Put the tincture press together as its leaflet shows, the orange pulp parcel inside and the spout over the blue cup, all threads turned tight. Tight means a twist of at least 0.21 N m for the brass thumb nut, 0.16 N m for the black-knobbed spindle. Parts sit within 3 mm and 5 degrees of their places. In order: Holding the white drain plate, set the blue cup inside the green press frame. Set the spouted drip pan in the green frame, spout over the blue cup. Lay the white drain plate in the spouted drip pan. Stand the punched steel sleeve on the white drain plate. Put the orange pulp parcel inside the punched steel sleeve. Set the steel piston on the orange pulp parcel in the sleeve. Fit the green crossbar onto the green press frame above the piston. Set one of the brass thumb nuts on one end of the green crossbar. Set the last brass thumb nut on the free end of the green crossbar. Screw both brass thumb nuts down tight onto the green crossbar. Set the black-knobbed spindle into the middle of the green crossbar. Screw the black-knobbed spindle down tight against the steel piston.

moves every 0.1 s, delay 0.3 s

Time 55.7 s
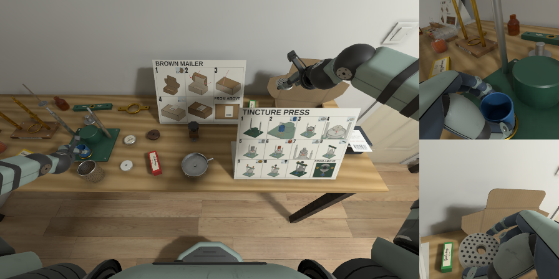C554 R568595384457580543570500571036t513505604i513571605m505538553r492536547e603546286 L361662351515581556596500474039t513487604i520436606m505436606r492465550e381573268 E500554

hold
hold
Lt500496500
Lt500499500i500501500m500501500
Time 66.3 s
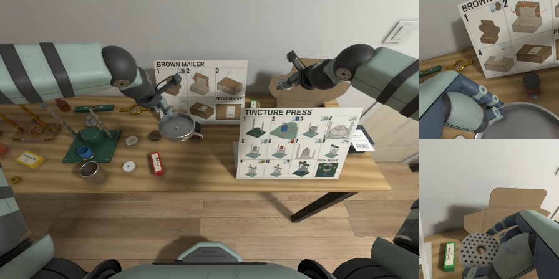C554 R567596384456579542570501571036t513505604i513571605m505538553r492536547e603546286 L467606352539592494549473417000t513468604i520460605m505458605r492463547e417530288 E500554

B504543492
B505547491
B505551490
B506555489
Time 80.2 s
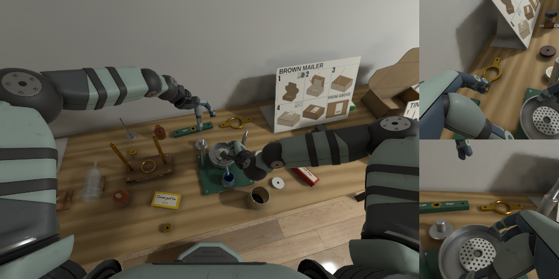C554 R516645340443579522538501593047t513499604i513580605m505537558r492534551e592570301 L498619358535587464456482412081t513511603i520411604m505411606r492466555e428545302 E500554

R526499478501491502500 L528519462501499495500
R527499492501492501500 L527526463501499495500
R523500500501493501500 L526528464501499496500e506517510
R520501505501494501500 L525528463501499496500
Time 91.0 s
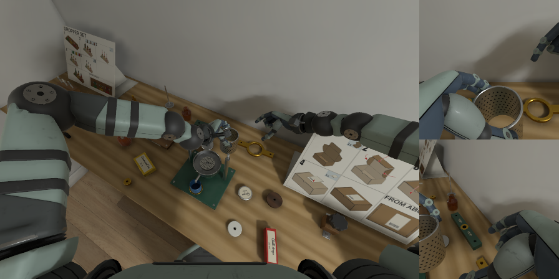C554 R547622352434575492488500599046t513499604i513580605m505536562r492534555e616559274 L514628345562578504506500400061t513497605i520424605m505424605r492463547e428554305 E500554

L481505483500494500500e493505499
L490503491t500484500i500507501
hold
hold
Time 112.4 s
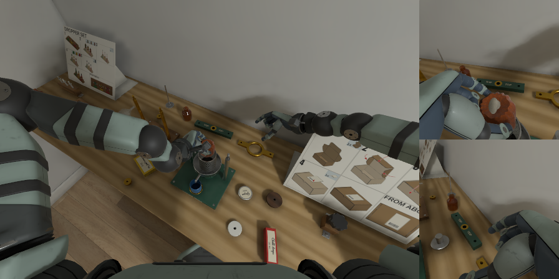C554 R547622352434575492488500599046t513499604i513580605m505536562r492534555e616559275 L497625333560579514527497404030t512488604i512427605m505462553r492464547e420549301 E500554

L499515498
L499513499
L499509499
hold
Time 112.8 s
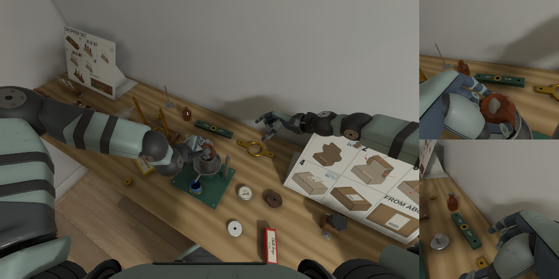C554 R547622352434575492488500599046t513499604i513580605m505536562r492534555e616559275 L497631333560579514527497404030t512488604i512427605m505462553r492464547e419555302 E500554

L500501498t500495499i500505500
L500501498500501500500t499500500i499500500
Lt500501500
Lt500502500i500499500
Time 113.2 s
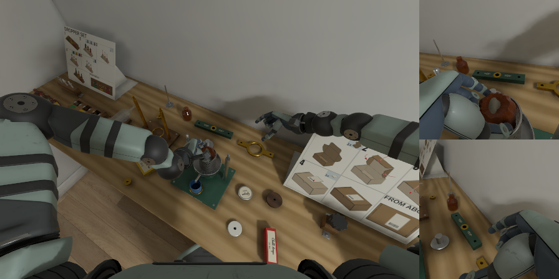C554 R547622352434575492488500599046t513499604i513580605m505536562r492534555e616559275 L497635333560579514527497404030t513488604i513427605m505462553r492464547e419558303 E500554

hold
Lt499503500i500499500
Lt499507500i500496500
Lt499514500i500494500m500501504r500501504
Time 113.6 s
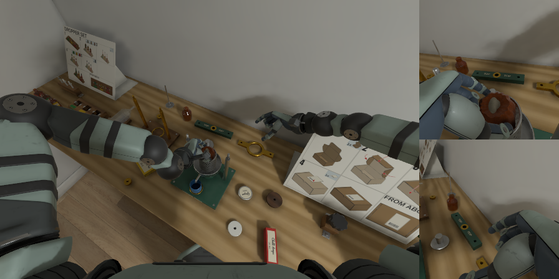C554 R547622352434575492488500599046t513499604i513580605m505536562r492534555e616559275 L497635333560579514526497404032t513488604i512425605m505462553r492464547e419558303 E500554

Lt499515500m500500505
Lt498515499i500499500m500500505r500500505
Lt498513499i500502500m500500505r500501505
Li500503500m500501504
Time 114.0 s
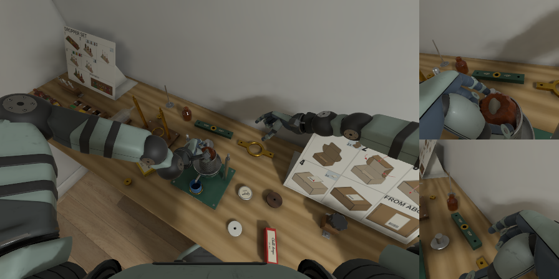C554 R547622352434575492488500599046t513499604i513580605m505536562r492534555e616559275 L497635333560579514526497404036t513491604i512421605m505463554r492465548e419558303 E500554

Lt499500500i500503500m500501503r500501503
Lt500494500m500500502
Lt500493501
Rt500499500i501502500m500500505
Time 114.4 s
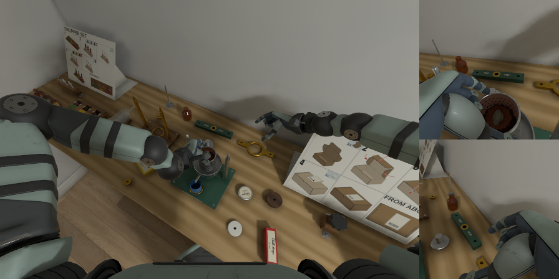C554 R547622352434575492488500599046t513499604i513580605m505536562r492534555e616559275 L497636333560579514526497404051t512506604i512421605m505463560r492466554e419558303 E500554

Rt500496500i503505500m499505521
Rt500493500i506508500m499525538 Lt500499500
Rt500492499i506507499m499546536 L499499499
Rm500544522 Li500502501
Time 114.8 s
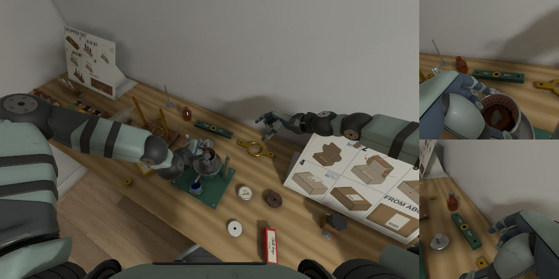C554 R547622352434575492488500599047t513498604i513580605m505536563r492534555e616559275 L498636333560579514526497404045t512500604i512422605m505463562r492466555e419558303 E500554

Rm502532506
Rm501515500 Li500501500
hold
R497501500t500502501i501498501m500497500 L499497499
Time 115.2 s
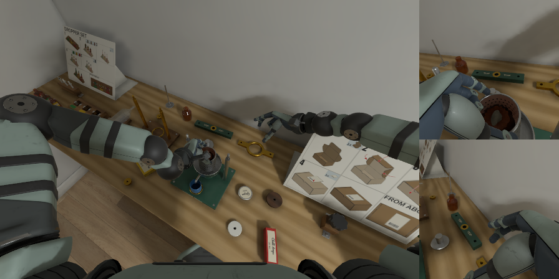C554 R547622352434575492488500599078t513490604i519588605m504574605r492534555e616559275 L497636333560579514526497404044t512499605i512422605m505463562r492466555e419558303 E500554

R489507503t500505501i500495500m500492500 L498487500
R480514506t500508501i500491500m500489500 L496476500
R470521510t500511501i500490500m500489500 L491470501500498500500i500499500
R463526513t500510501i500495500m500495500 L484467501500497500500
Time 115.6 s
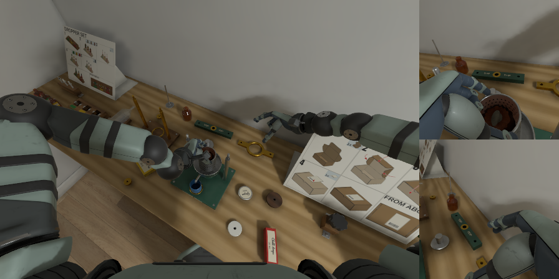C554 R546622352434575492488500599080t513490603i520587605m505588605r492534555e616559275 L497635333560579514526497404043t512499604i512423605m505463562r492466555e419558303 E500554

R460529515i500496500m500495500 L474464500501495500500e479477480
R459530515501500500500t500503499i501500500m501500500 L466465500501494500500e473481475
R458530514t500499500i500497500m500496500 L463476500501493501500e472489476
R459529514t500498499i500499500m500498500 L464493500500492501500
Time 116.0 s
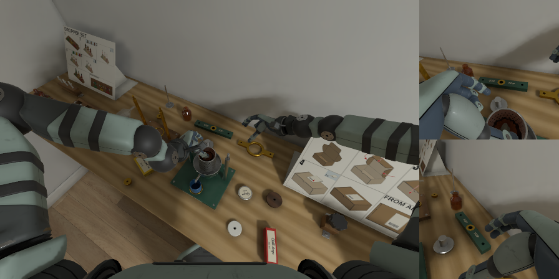C554 R535631357434575492488500599062t513501606i520576605m505576605r492534555e608562287 L494623334560579515528497404044t512499604i512423605m505463562r492466555e416548299 E500554

R462529514t500501499i500497500 L466516500500492501500
R466526513 L469534500501493501500
R474519510501500500500t500501500i500499500 L472542500501493501500
R484512506t500505501i500497500m500497500r500500499 L476540500500493500500
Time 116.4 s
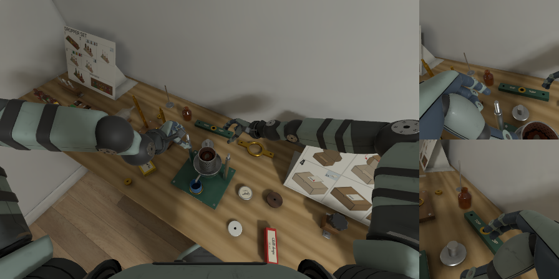C554 R517645364434575492488500599058t513502605i520574605m505573605r492534555e593570300 L479613335557579522538498408044t512499604i512422605m505463562r492466555e405543289 E500554

R493505502t500502500i500499500m501500500r500500501 L482530499500495500500
Ri500501500m500501500r500500501 L489519498501497501500
Ri500501500 L495508498
hold
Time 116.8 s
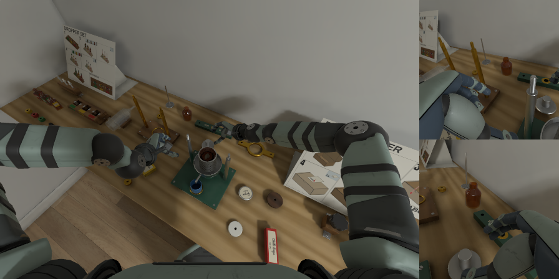C554 R506654368434575492487499599055t513505605i520572605m505572605r492534555e582578305 L467630335554580528548499412044t512499604i512422605m505463562r492466555e397556286 E500554

Rr500500499
R501500499
hold
hold
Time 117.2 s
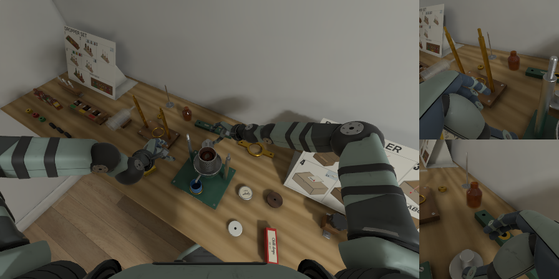C554 R505654369434575492488499599054t513506604i520573605m505573605r492534556e581579306 L463635335552580530550500414044t512499604i512422605m505463562r492466555e393561285 E500554

R501499499 L502499499
R502499499 L504499499e502504503
Le502502502
R502500499
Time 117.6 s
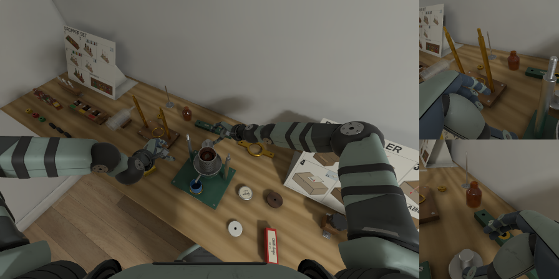C554 R505654368434575492488499599054t513506604i520572605m505573605r492534555e581579306 L463635335552580530550500414044t512499604i512422605m505463562r492466555e393561285 E500554

hold
L500499498
R498502498t500504500i500497500m500497500
R494509498t500506500i500495500m500495500
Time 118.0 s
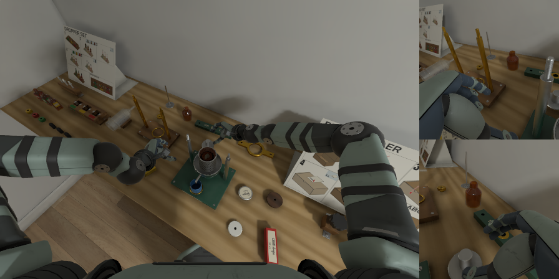C554 R506654369434575492488499599054t513506604i520572605m505573605r492534555e581579306 L464635335552580530550500413044t512499604i512422605m505463562r492466555e394562285 E500554

R490514498m500495500
R489516498t500505500i500495500m500495500
R490514498t499504500i500495500m500495500
R492512497t499504500i500495500m500495500
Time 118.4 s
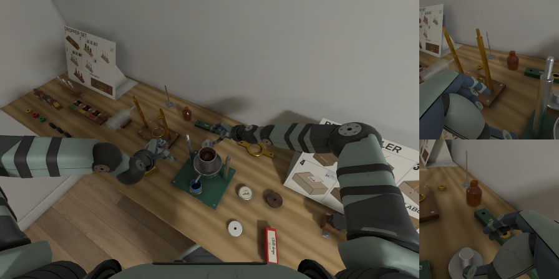C554 R505656368434575492488499599049t513509604i520570605m505571605r492534555e580580306 L464635335552580530550500413044t512499604i512422605m505463562r492466555e394562285 E500554

R494508497t500504500i500495500m500495500
R497503498t500504500i500495500m500495500
Rt500504500i500495500m500495500
R501500499t500504500i500494500m500495500
